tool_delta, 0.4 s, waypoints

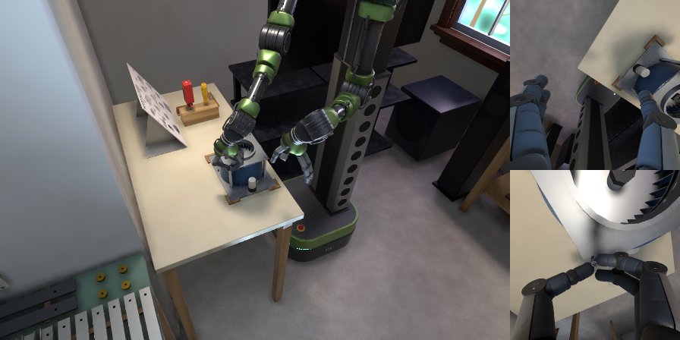R -93 939 937, 8 100 5, 99 -9 7, 1, tips 0 -10 129, 12 10 131, -12 7 130. L 129 828 829, -1 100 0, -81 -1 58, 126, tips 0 75 146, 12 -74 146, -12 -74 147. Base. Camera 1867, 0 71 70, 100 -1 0

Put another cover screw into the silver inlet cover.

R501500504500500500499t500501500i500498499m500500500 L500500500500500500499t500500500i500500500m500500500
